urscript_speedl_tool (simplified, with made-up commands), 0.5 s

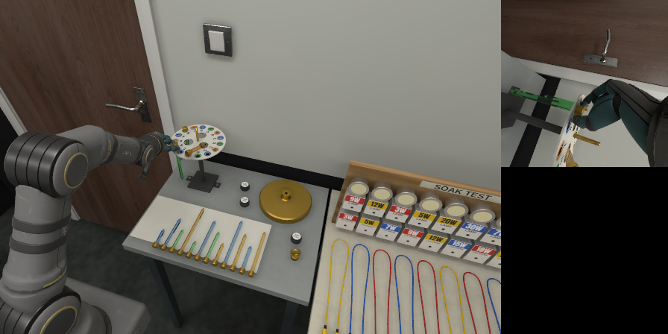R -235 638 763, 60 64 48, -57 -8 82, 8, tips 12 25 104, 13 59 106, 5 34 55. Base. Camera 847, 1 69 72, 100 -1 0

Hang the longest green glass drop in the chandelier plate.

speedl(in_tool([-0.016, 0.003, -0.012, 0.00, 0.00, 0.00]), a=5)
rq_move(220)
set_thumb([0.000, 0.000, 0.000])
set_index([0.000, -0.003, 0.000])
set_middle([0.000, 0.003, 0.007])
set_base([0.000, 0.000, 0.000])
